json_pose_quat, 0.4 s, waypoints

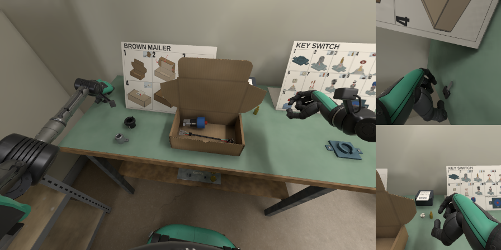R 538 -263 964, 38 55 -75, 92 -33 22, 7, tips 17 31 106, 18 63 108, 7 44 74, -10 40 65, -22 39 60. L 666 548 824, 14 60 -79, -97 24 0, 27, tips 16 -18 106, 16 -76 108, 6 -44 74, -10 -40 66, -21 -39 60. Base. Head 9 43. Camera 127 12 1310, 64 11 -76, 15 -99 -2
{"right": {"position": [0.538, -0.263, 0.964], "rotation": [0.109, -0.742, -0.568, -0.339], "gripper": 0.007, "thumb": [0.017, 0.031, 0.106], "index": [0.018, 0.063, 0.108], "middle": [0.007, 0.044, 0.074], "ring": [-0.010, 0.040, 0.065], "little": [-0.022, 0.039, 0.060]}, "left": {"position": [0.666, 0.548, 0.824], "rotation": [0.255, -0.583, 0.745, 0.203], "gripper": 0.027, "thumb": [0.016, -0.018, 0.106], "index": [0.016, -0.076, 0.108], "middle": [0.006, -0.044, 0.074], "ring": [-0.010, -0.040, 0.066], "little": [-0.021, -0.039, 0.060]}, "base": [0.000, 0.000, 0.000], "head": [0.149, 0.759]}

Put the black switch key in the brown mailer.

{"right": {"index": [0.019, 0.063, 0.108], "ring": [-0.010, 0.040, 0.066], "little": [-0.021, 0.039, 0.059]}, "left": {"position": [0.661, 0.550, 0.807], "rotation": [0.256, -0.577, 0.749, 0.200], "thumb": [0.016, -0.018, 0.107], "index": [0.016, -0.077, 0.108]}, "head": [0.147, 0.759]}
